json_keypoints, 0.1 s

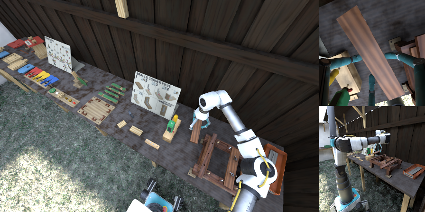R 635 13 169, 0 1 -100, -77 -64 0, 61, tips 0 -34 199, 37 20 200, -30 17 199. Base. Camera 161 32 988, 49 29 -82, 50 -87 0
{"arm": {"points": [634.6, 12.4, 288.8, 665.7, 39.1, 169.0, 603.9, -12.8, 168.6], "thumb": [0.0, -33.6, 199.2], "index": [37.0, 20.3, 199.8], "middle": [-29.9, 17.0, 199.2]}, "base": [0.0, 0.0, 0.000]}

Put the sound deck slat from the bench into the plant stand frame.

{"arm": {"points": [605.2, -33.7, 307.7, 631.6, -12.3, 187.8, 578.9, -53.5, 187.5], "thumb": [0.0, -34.5, 199.2], "index": [30.1, 17.2, 198.8], "middle": [-29.0, 19.5, 199.0]}, "base": [0.0, 0.1, 0.000]}
